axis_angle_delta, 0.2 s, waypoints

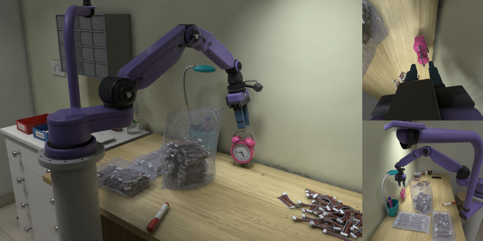R 553 346 174, 20 -14 -97, 59 81 1, 32. Camera 201 -826 564, 9 95 -30, 100 -10 0

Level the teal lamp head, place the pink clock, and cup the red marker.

position: 0.2 0.0 -2.3; rotation: -0.63 0.70 0.35 0.2
